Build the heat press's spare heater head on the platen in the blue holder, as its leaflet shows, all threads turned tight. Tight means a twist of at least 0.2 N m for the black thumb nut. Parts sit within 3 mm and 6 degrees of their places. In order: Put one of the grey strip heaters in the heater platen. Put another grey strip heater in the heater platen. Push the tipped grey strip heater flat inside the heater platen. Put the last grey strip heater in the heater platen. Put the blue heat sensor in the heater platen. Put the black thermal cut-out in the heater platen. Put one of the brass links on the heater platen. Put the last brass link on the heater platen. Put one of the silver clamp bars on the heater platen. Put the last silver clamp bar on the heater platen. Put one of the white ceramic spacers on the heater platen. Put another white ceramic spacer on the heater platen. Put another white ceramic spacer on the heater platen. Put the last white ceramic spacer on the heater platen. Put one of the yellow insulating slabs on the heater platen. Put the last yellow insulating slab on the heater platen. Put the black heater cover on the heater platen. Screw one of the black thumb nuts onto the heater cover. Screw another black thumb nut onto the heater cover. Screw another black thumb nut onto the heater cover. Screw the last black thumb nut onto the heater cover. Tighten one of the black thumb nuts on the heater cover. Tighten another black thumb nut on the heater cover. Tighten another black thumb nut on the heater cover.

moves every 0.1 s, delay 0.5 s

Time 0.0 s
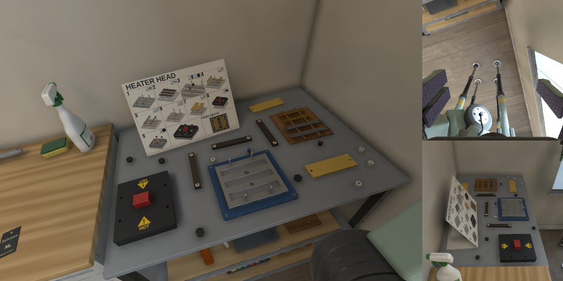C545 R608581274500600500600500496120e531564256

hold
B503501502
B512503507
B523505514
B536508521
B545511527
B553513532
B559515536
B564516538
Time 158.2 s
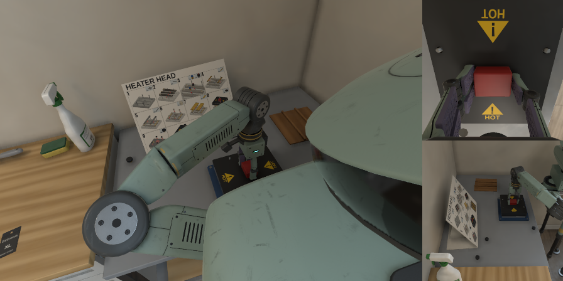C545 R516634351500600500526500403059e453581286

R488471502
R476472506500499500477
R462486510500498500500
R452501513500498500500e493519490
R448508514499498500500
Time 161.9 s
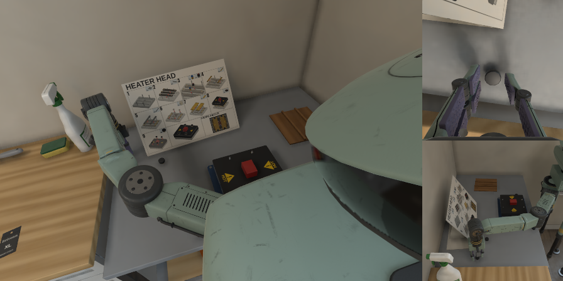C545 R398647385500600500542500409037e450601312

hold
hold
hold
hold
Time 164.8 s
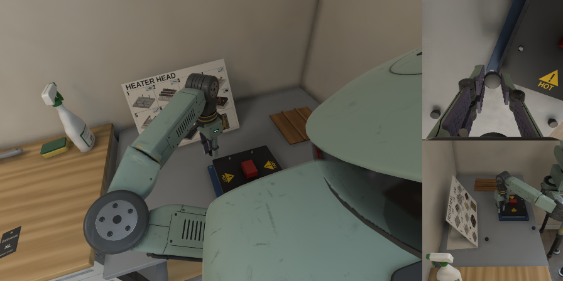C545 R492630368499600500559500419024e454580288

hold
hold
R500502501
R500504500
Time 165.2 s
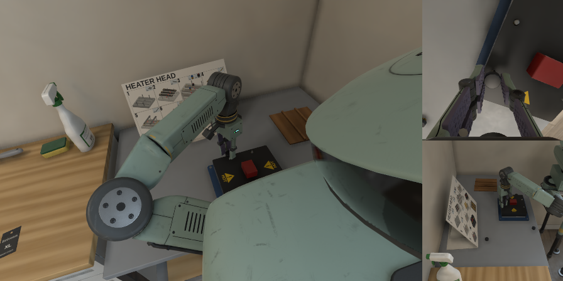C545 R501630366499600500561500421024e454578290

R500504500
R500503500
R500503500
R500504500
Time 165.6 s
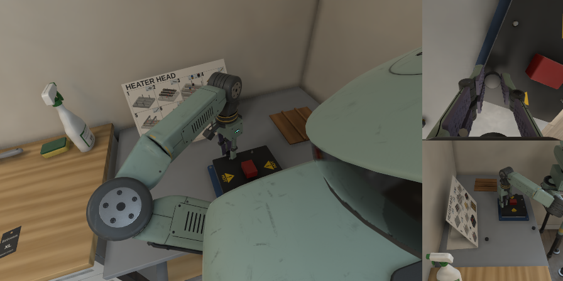C545 R501631367500600500561500421024e454578290

hold
hold
R500501500500525500500e492518505
R500501500500550500500
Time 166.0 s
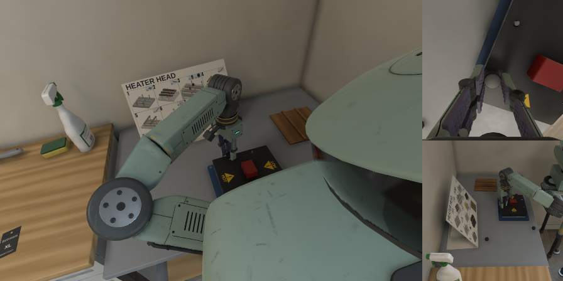C545 R501632367500600500561500421024e454578290

R500501500500560500500
R500501500500560500500e492523509
R500501500500562500500e496513506
R500501500500561499500e499504501
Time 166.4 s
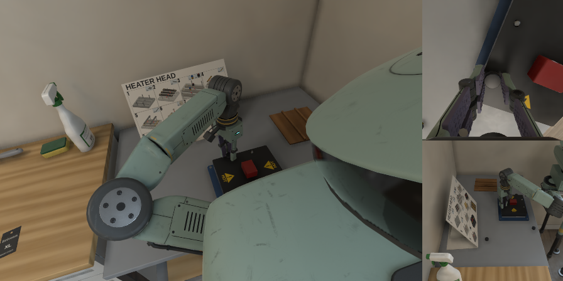C545 R501633367500600500550500414024e453581291

R500501500500560500500e501498499
R500501500500561500500e499504502
R500501501500562500500e499502501
R500501501500561500500e500499500
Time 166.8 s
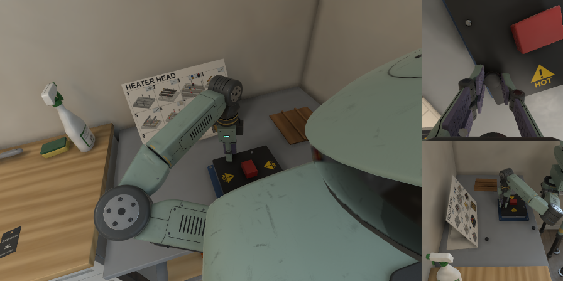C545 R501633366500600500476500403024e450590294

R500501500500560500500e500501500
R500501500500559500500e500500499
R500501500500561500500e501497499
R501501500500560500500e501499502
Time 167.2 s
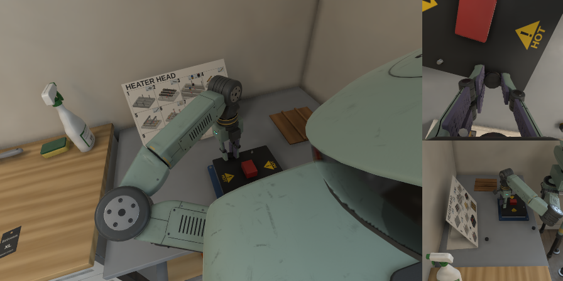C545 R501633366500600500405500469024e449591295

R501501500500560500500e500501501
R501501500500560500500e500501501
R501501500500561500500e499503502
R501501500500560500500e500501501
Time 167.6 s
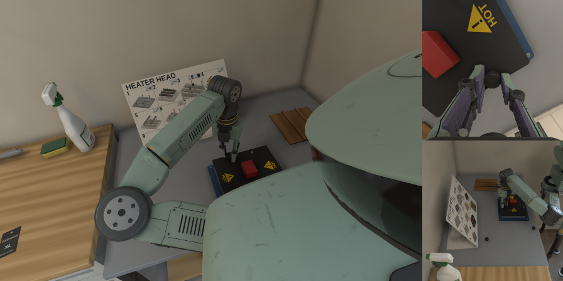C545 R501633366500600500416500554024e450591295

R501501500500560500500e501497499
R500501500500561500500e500500499
R500501500500560500500e500501500
R500501500500561500500e500501500
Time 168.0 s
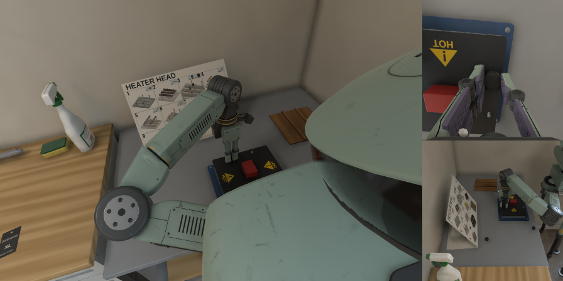C545 R501633367500600500478500597024e450591295

R500501500500560500500e499503501
R500501500500561500500e499501500
R500501500500561500500e497510504
R500501500500552500510
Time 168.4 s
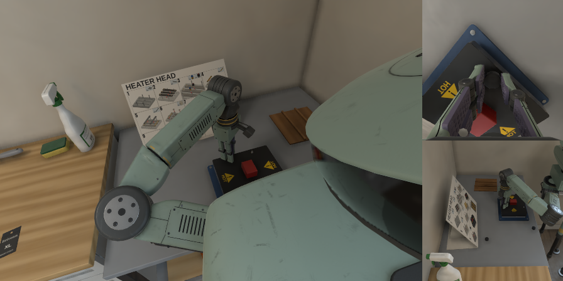C545 R501633367500600500570500572024e450591295

R500501500500510500506
R500501500500465500500
R500500499500443500500e509469486
R500499500500439500500
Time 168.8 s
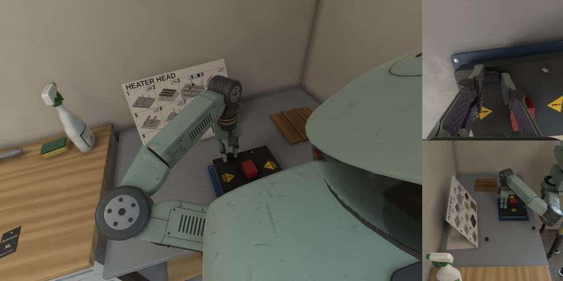C545 R501633367500600500600500490024e449593296

R500499500500440500500e509475489
R500500500501440500500e506486493
R500500500500439500500e501497497
R500500500500439500500e499502500
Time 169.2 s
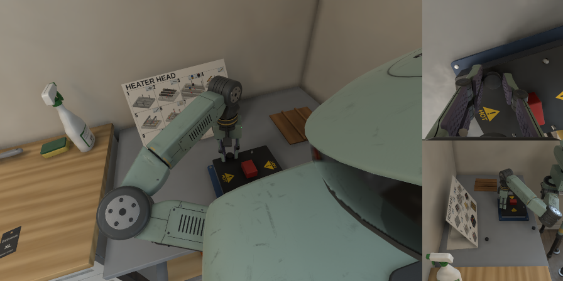C545 R501633367500600500598500517030e450589294

R500500500500440500500e500499499
R500500500500439500500e500499499
R500500500500439500500e499501500
R500500500500440500500e500500499
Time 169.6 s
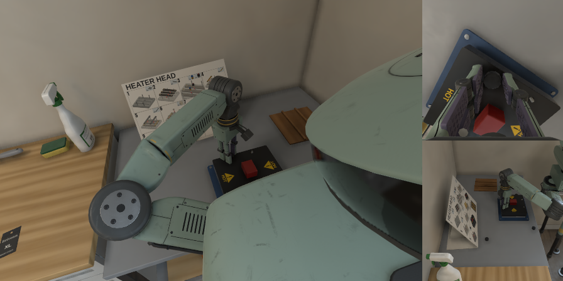C545 R501633366500600500548500588030e453582291

R500500500500439500500e500500499
R500500500500440500500e499503500
R500500501500441500500e498504501
R500500500500439500500e500500500
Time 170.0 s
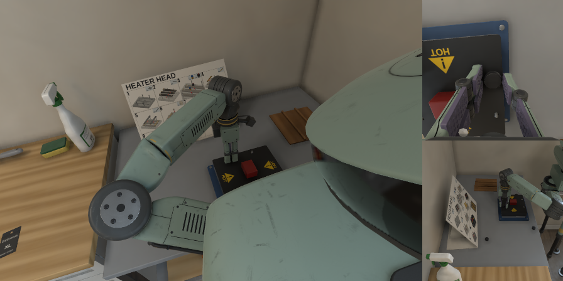C545 R501633367500600500462500593030e453582291

R500499500500440501500e501497499
R500500500500439501500e500500500
R500500500500439500500e500501500
R500500500500438500500e501497498
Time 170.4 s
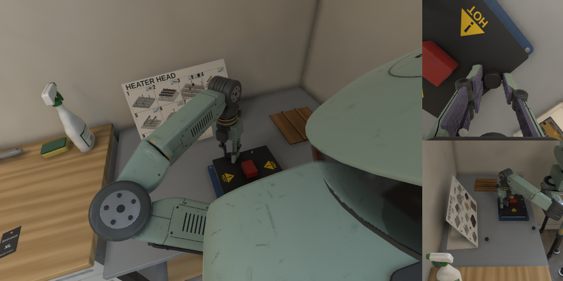C545 R501633367500600500404501528030e452582291

R500500500500440500500e500498499
R500500500500440500500e497505501
R500500500500439500500e498504501
R500500500500439500489e502497499
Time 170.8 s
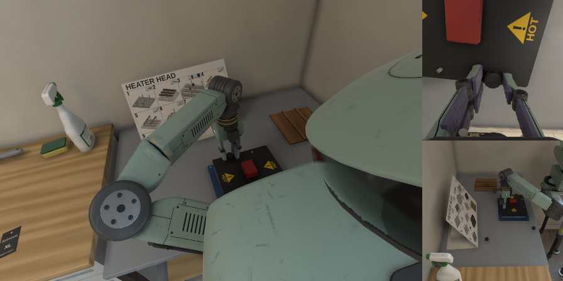C545 R501633367500600500419500442030e453582291

R500500500500438500500e506486494
R500500500500448500500e503493497
R500500500500489500500
R500500500500534500500
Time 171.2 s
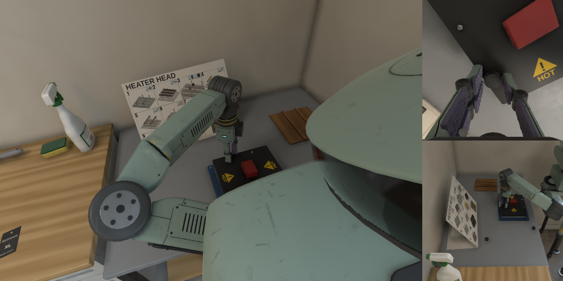C545 R501633367500600500482500402030e453582291

R500500500500557500500
R500500501500562500500
R500500501500561500500e494518508
R500500501500561500500e499502501
